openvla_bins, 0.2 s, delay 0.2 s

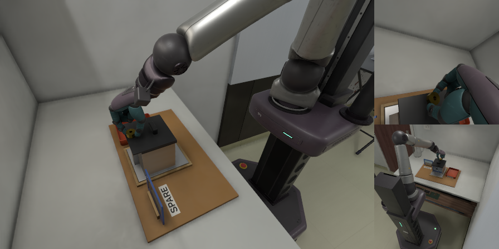R -147 18 515, -2 77 64, -98 -14 14, 9, tips 16 30 124, 15 64 126, 6 44 68, -10 40 60, -21 40 54. Camera 1240, 3 -77 -63

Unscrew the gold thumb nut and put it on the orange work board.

128 128 127 129 93 98 0 128 128 128 128 128 128 128 128 127 128 128 128 128 128 127
